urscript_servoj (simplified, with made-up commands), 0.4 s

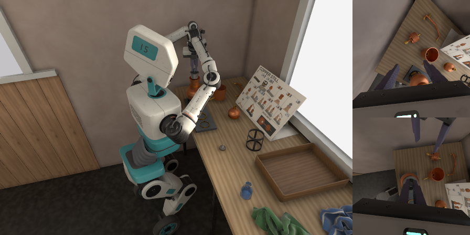R joints 120 -12 -67 58 100 -100 23, 417 164 282, 19 27 -94, 82 -57 1, 13. L joints 126 39 -103 59 -63 102 -133, 553 285 241, 13 -19 -97, 38 -89 23, 85. Torso joints 198. Base. Camera -290 -911 914, 35 70 -62, 87 -50 -6
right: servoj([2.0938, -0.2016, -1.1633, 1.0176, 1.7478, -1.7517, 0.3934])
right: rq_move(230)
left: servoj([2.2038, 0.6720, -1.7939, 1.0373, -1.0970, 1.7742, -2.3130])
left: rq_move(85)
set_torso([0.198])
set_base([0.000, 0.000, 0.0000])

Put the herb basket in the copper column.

right: servoj([2.0702, -0.1915, -1.1699, 1.0495, 1.7410, -1.7407, 0.4085])
right: rq_move(255)
